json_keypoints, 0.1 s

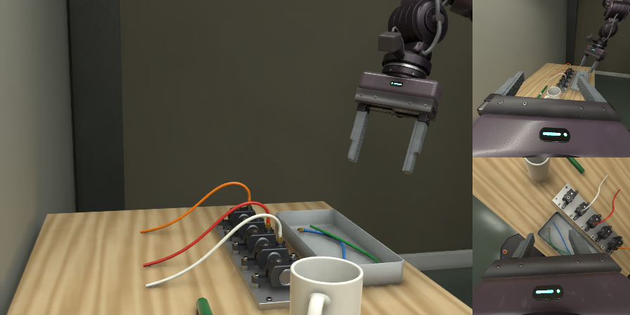R 418 -41 181, 34 18 -92, 67 -73 10, 70. L 501 338 318, 35 -93 -7, -93 -34 -16, 110. Base. Camera 844 664 333, -28 -94 -19, -96 28 1
{"right": {"points": [376.5, -63.1, 291.6, 387.4, -7.9, 176.5, 448.0, -73.9, 185.8]}, "left": {"points": [458.6, 449.6, 326.4, 440.3, 315.7, 307.5, 560.9, 359.3, 328.8]}, "base": [0.0, 0.0, 0.000]}

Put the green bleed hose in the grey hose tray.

{"done": true}
